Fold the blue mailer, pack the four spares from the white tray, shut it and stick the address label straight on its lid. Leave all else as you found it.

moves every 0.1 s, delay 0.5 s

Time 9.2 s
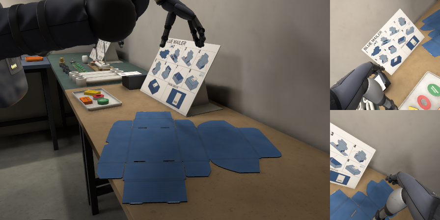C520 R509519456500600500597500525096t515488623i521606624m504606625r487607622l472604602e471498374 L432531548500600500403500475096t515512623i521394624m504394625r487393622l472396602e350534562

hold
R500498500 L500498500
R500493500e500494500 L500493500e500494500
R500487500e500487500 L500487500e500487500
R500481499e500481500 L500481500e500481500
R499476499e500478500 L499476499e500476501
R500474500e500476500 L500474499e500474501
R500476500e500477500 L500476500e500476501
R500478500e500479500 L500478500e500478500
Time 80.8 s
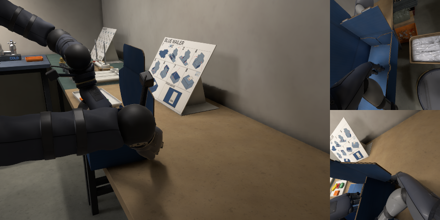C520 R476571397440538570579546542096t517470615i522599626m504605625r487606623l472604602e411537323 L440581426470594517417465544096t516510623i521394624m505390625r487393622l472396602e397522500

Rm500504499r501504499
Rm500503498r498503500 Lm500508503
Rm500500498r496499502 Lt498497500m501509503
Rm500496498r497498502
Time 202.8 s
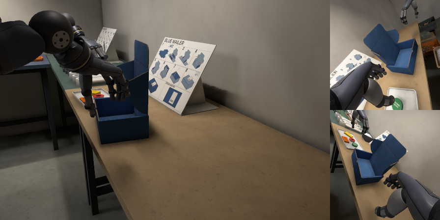C520 R459549397508598516545482587068t515506625i521588625m504588625r487588621l472590609e388523317 L424549504515598492412518545063t515492625i521414626m504414625r488413622l473412610e321524533

R502500510500497500500 L493500507500497500500 B500500480
R502500512500497500500 L492500509500497500500 B500500481
R503499513500497500500 L491500509500497501500 B500500483
R502500512500497500500 L491500509500497500500 B500500487
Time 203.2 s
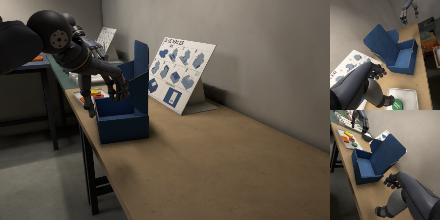C520 R459549395508598516546482587068t515506625i521588625m504588625r487588621l472590609e387523316 L426549503515598491413518546063t515492625i521414626m504414625r488413622l473412610e323524534

R502500511500497500500 L492500508500497500500 B500500492
R502500510500498500500 L492500507 B499500496
R502500508500498500500 L493500507500498500500
R501500507 L495500505
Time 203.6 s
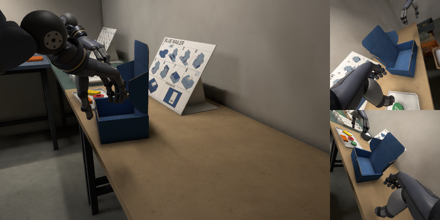C520 R459549393509598515548482586068t515506625i521588625m504588625r487588621l472590609e386524315 L427549501515598491414518547063t515492625i521414626m504414625r488413622l473412610e325522536

R501499504500499500500 L497500503501499500500
R501500502 L499500502
hold
hold
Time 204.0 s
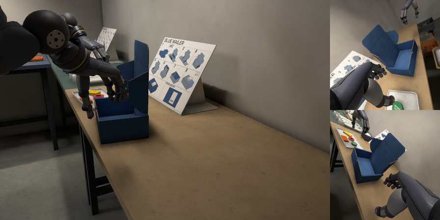C520 R459549395508598515546483587068t515506625i521588625m504588625r487588621l472590609e388525316 L426549503515598491413517546063t515492625i521414626m504414625r488413622l473412610e322519537

hold
Ll499497499
Lt500504501i500495501m500497501r500506499
Lt500511500i501488500m501491501r500524491l501514501
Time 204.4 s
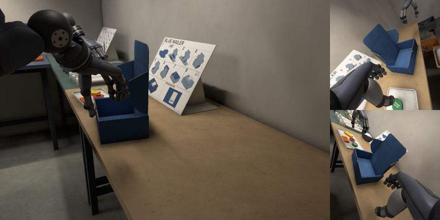C520 R459549396508598515545483587068t515506625i521588625m504588625r487588621l472590609e389526316 L425549504515599492412517545063t515492625i521414626m504414625r488413622l473412610e321519538

Lt500517499i502486500m502484501r501543469l506542489
Lt500516498i502488499m502483500r502538453l507550464
Li501491498m501488499r502521459l504532451
Lr501505478l501508463
Ll500499486
Lr500500498l501500498
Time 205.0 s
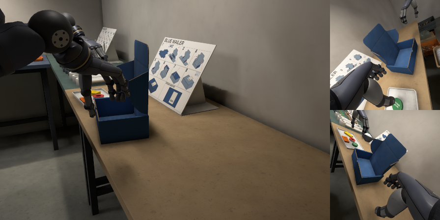C520 R459549396508598516545483587068t515506625i521588625m504588625r487588621l472590609e389526316 L425549504515599492412517545077t515499625i522406626m505408626r488430617l473420611e321519538

L499501503500496500500t500493501i500508501m500508500r500499496l500500498
L496504510500489501500t500489501i500512501m500512500r500499496l500499497
L494507516499484502500t500487501i500512501m500512500
L494508518499482502500t500487500m500512500
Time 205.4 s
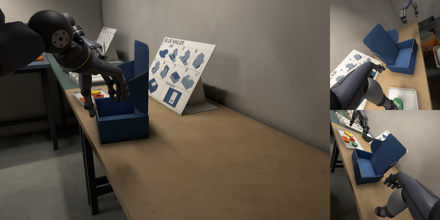C520 R459549396508598516545483587068t515506625i521588625m504588625r487588621l472590609e389526316 L424549504515599492412517545096t515512623i523395624m506394625r490461571l479462563e321519538

L494508518499481502500t500489500i501507499m500512500
L494508518500481502500t500494500i501508499m500505500
L494508517500481502500t500496500i500503500m500505500
L494508517500481502500t500499500m500501500
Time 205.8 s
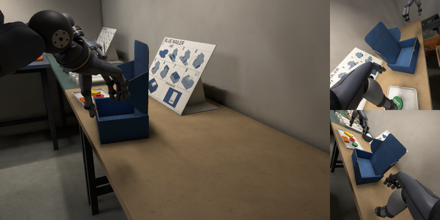C520 R459549396508598516545483587068t515506625i521588625m504588625r487588621l472590609e389526316 L423550507515599494408516536085t515504624i523405627m506403625r490460567l479461560e317519536

L494507518500481502500t500494500i500501500m500504500r500500499l500500499
L494508518500481502500t500499500i500502500m500501500l501500500
L494508518499482502500i500503500l501500500
L494508517499482502500i500502500l500500501
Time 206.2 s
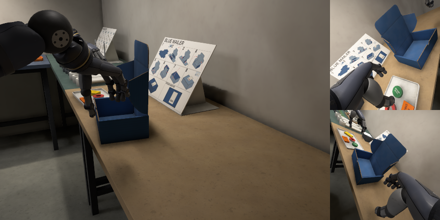C520 R459549396508598516545483587068t515506625i521588625m504588625r487588621l472590609e389526316 L421553515514599496401514509063t515492624i524414625m506414625r490460567l479461560e312522531

L494507518500481502500
L494508517500481503500
L494508518500481503500
L495508518500482502500
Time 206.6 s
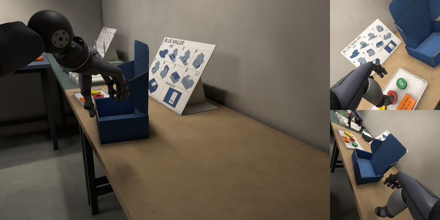C520 R459549396508598516545483587068t515506625i521588625m504588625r487588621l472590609e389526316 L418557522511599498403511481058t515489624i524415626m506417625r490460566l479461559e310527524

L495508518500482502500
L494508517499481502500
L494507518499481502500
L494507518500482502500
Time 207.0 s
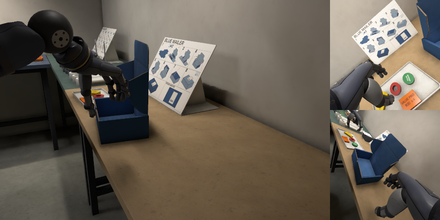C520 R459549396508598516545483587068t515506625i521588625m504588625r487588621l472590609e389526316 L415560530508600500411507454059t515490624i524416626m506416625r490460566l478461560e311532518

L494508518500482503500
L495508518500481502500
L495508518500481502500
L494508517499481502500
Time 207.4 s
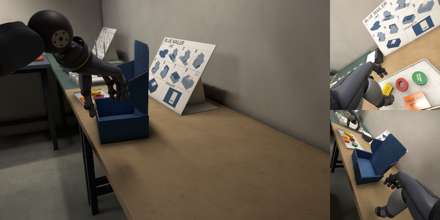C520 R459549396508598516545483587068t515506625i521588625m504588625r487588621l472590609e389526316 L413564538505600500427504432059t515490624i524416626m506416625r490460566l478461560e314537512

L495506514499485502500
L497503508500492501500
hold
hold
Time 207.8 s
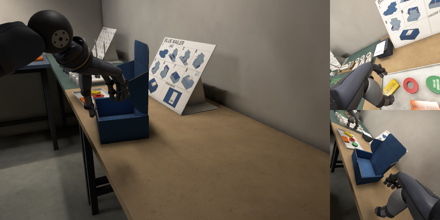C520 R459549396508598516545483587068t515506625i521588625m504588625r487588621l472590609e389526316 L410567545502600501449502414059t515490624i524416626m506416625r490460566l478461560e320540508

hold
hold
hold
L501499500
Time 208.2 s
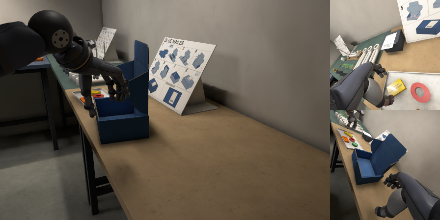C520 R459549396508598516545483587068t515506625i521588625m504588625r487588621l472590609e389526316 L408569550500600500465500406059t515490624i524416626m506416625r490460566l478461560e323541506

hold
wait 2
L501514499500498500500
L501528499500496500500
L500533499500496500500
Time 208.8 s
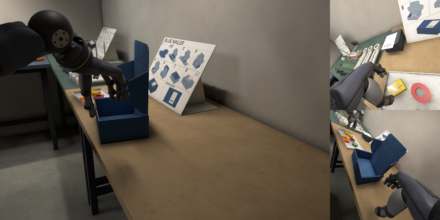C520 R459549396508598516545483587068t515506625i521588625m504588625r487588621l472590609e389526316 L408569550500600500465500406059t515490624i524416626m506416625r490460566l478461560e324541507

L500529500
L500522500
L499515500
L499508500
hold
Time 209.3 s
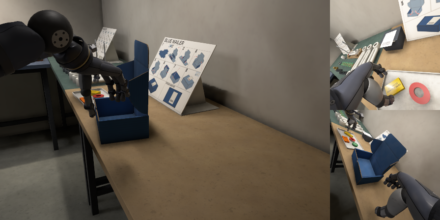C520 R459549396508598516545483587068t515506625i521588625m504588625r487588621l472590609e389526316 L409577550500600500468500405059t515490624i524416626m506416625r490460566l478461560e324543503

hold
hold
Lt500495500i500505500m500505500
hold
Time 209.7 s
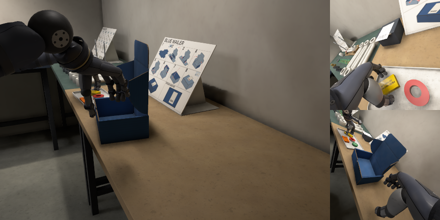C520 R459549396508598516545483587068t515506625i521588625m504588625r487588621l472590609e389526316 L408585550500600500469500405059t515490624i524416626m506416625r490460566l478461560e324543501

Lt500495500i500505500m500505500
Lt500496500i500505500m500505500
Lt500496500i500505500m500505500
Lt500496500i500505500m500505500
Lt500496500i500506500m500505500
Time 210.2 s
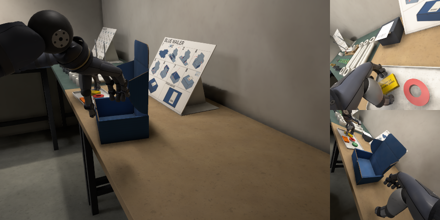C520 R459549396508598516545483587068t515506625i521588625m504588625r487588621l472590609e389526316 L408585550500600500469500405052t515487624i524420626m506420625r490460566l478461560e324543501

Lt500496500i500506500m500505500
Lt500496500i500506500m500505500
Lt500498500i500501500m500501500
Lt500493499i499502499m500502499r500500499l501500498
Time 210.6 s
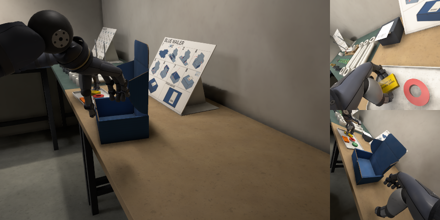C520 R459549396508598516545483587068t515506625i521588625m504588625r487588621l472590609e389526316 L408585550500600500469500405042t515482624i524426626m506426625r490460566l478461560e324543501

Lt501488498i499504499m500504498r500500497
Lt501487498i499505499m500505498l501500497
Li500507498m500506498r500500497
Lm500507498r500500497l501500497
Lt501488498
Lr500500497l500500498
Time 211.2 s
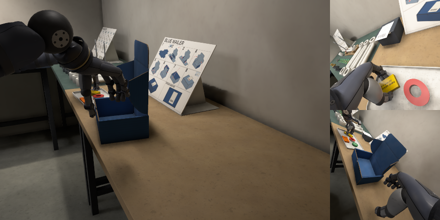C520 R459549396508598516545483587068t515506625i521588625m504588625r487588621l472590609e389526316 L408585550500600500469500405037t515481625i524429626m506429626r490460565l479461559e324543501

L500491500i499506499r500500497l500500498
L501477500
L501462499r500499498l500499498
L502453496500501500500e507497512
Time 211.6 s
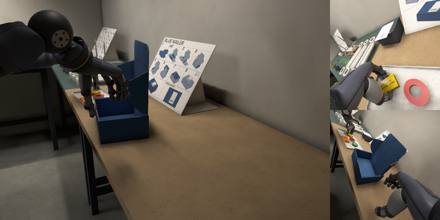C520 R459549396508598516545483587068t515506625i521588625m504588625r487588621l472590609e389526316 L408585550500600500469500405035t515480625i524430625m506429625r490460561l479461556e324543501

L505457484500502501500e510498509
L511469468500504501500m500506499r500499499l500499499e513502499
L516482456500505500500e515505490
L518491451500506500500
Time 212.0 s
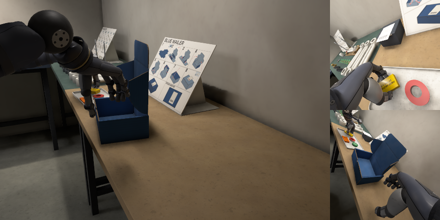C520 R459549396508598516545483587068t515506625i521588625m504588625r487588621l472590609e389526316 L409579550500600500469500405035t515480625i524430625m506430625r490460559l479461553e324543503

L519496449499507500500r499499499l500499499
L519498449499507500500
L518498450500506500500
L518498449500506500500e518504482
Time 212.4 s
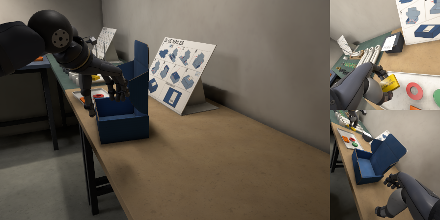C520 R459549396508598515545483587068t515506625i521588625m504588625r487588621l472590609e389526316 L412563541500600500465500406035t515480625i524430625m506430625r490459557l478459552e329543503

L518498449500506500500
L518498450499506500500
L517500449499507500500
L517501449500507500500
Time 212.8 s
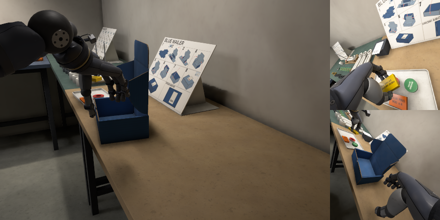C520 R459549396508598515545483587068t515506625i521588625m504588625r487588621l472590609e389526316 L420561519500600500456500410035t515480625i524430625m506430626r490458556l478458551e336546495

L517502449500506500500e518499478
L517501449499506500500e519498478
L522502453499506500500e525496487
L532503461500506500500e536492503
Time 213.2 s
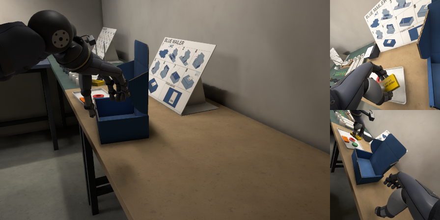C520 R459549396508598515545483587068t515506625i521588625m504588625r487588621l472590609e389526316 L428560497500600500448500414035t515480625i524430625m506430626r490458556l478458551e344547486

L542504474500506500500e546486516
L550504487499506500500e548482518
L541503497499505500500e537484513
L520501500e518492507
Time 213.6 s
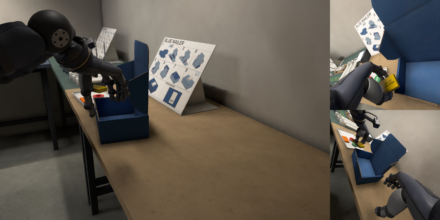C520 R459549396508598515545483587068t515506625i521588625m504588625r487588621l472590609e389526316 L436561475500600500440500420035t515480625i524430625m506430626r490458556l478458551e353546477

L504499500
hold
hold
hold
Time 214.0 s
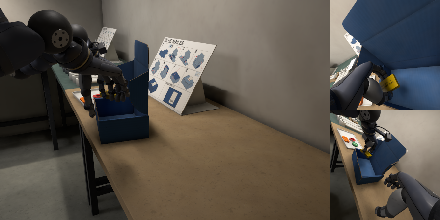C520 R459549396508598515545483587068t515506625i521588625m504588625r487588621l472590609e389526316 L454562466500600501434500425035t515480625i524430625m506430626r490458556l478458551e371540483

L501501501
hold
hold
hold
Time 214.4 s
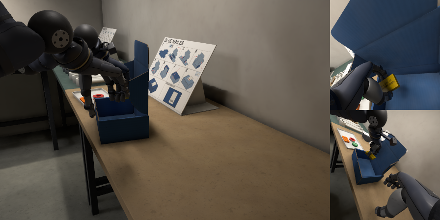C520 R459549396508598516545483587068t515506625i521588625m504588625r487588621l472590609e389526316 L457562465500600500433500426035t515480625i524430625m506430626r490458556l478458551e372539484

L500521500
L500542499
L499549500
L500543500
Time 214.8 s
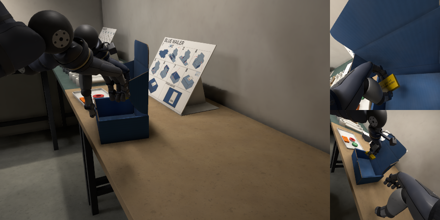C520 R459549396508598516545483587068t515506625i521588625m504588625r487588621l472590609e389526316 L457562466500600500433500426035t515480625i524430625m506430626r490458556l478458551e372539484

L500531500
L499519500
L499508500
hold
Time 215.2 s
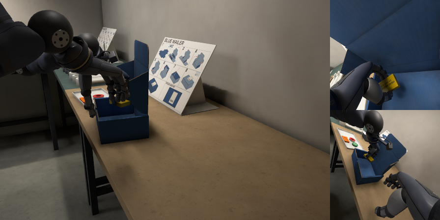C520 R459549396508598516545483587068t515506625i521588625m504588625r487588621l472590609e389526316 L457574465499600500433500426035t515480625i524430625m506430626r490458556l478458551e369541483

hold
L500501500
Lt501490498i500504499m500505498r500499500
Lt500497500i500501500m500502500
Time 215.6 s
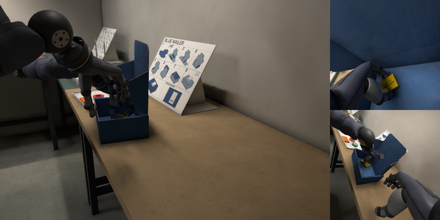C520 R459549396508598516545483587068t515506625i521588625m504588625r487588621l472590609e389526316 L457586465500600500433500426035t515480625i524430625m506430626r490458556l478458551e367542482

Lt500501500i500499500m500499500r500501500
Lt500502500i500498500m500498500r500501500
Lt500503500i500497500m500497500
Lt500504500i500496500m500496500
Lt500504500i500495500m500494500r500500503l500502504
Lt500502500i500496500r500501503l500501503
Lr500501507l501502505
Lt500499500l501500503
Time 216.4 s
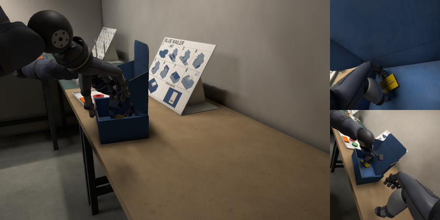C520 R459549396508598516545483587068t515506625i521588625m504588625r487588621l472590609e389526316 L457586465500600500433500426039t515482625i524428625m506428626r490458556l478458551e367542482

Ll500500503
Lr500500502l500500502
Lm500501500r500500502
Lr500500502
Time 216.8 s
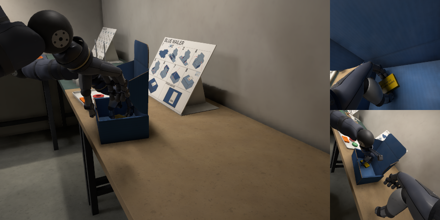C520 R459549396508598516545483587068t515506625i521588625m504588625r487588621l472590609e389526316 L457586465500600500433500426048t515485625i524423625m506422626r490459559l478459554e367542482

Ll501500501
hold
hold
Ll500501501
hold
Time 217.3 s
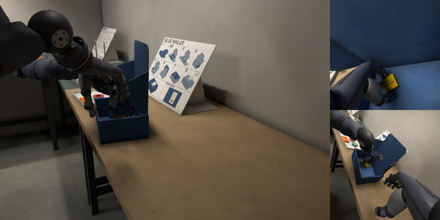C520 R459549396508598516545483587068t515506625i521588625m504588625r487588621l472590609e389526316 L457586465500600500433500426047t515485625i524422625m506422626r490460566l479460559e367542482

hold
L500485500t500508500i500492500m500492500e503498504
L500470500t500509500i500491500m500491500e506497505
L500461500e508496503
L497459500e507496502
L486460500500501500500
L472468502500502500500
L460481507500502501500
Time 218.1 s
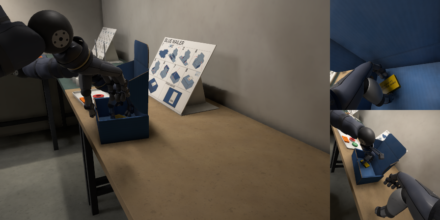C520 R459549396508598516545483587068t515506625i521588625m504588625r487588621l472590609e389526316 L457579465500600500433500426059t515490625i524416625m506416626r490460566l478461559e368541484

L456491515500503501500
L463497527500504501500
L472499539500503500500e469501535
L480499546500503500500e472496539
